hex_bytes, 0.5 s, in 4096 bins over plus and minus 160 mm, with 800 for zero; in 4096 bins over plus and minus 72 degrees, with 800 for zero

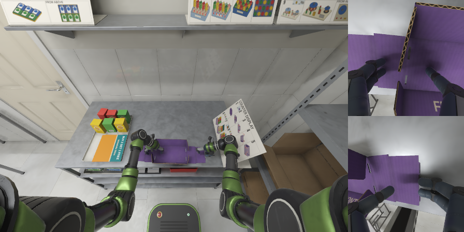R 203 887 379, -34 94 5, 94 35 -1, 44, tips 0 -31 130, 12 31 132, -12 30 132. L -143 890 390, -1 100 0, 100 1 -3, 84, tips 0 51 146, 12 -50 147, -12 -50 147. Base. Head 0 50. Camera 1749, 0 77 64, 100 0 0

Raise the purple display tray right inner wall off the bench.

80081C7FF8008008009DB8007F47F88008037F380080E7E78008008008008008004B8800800800800800800800800800800800800800800
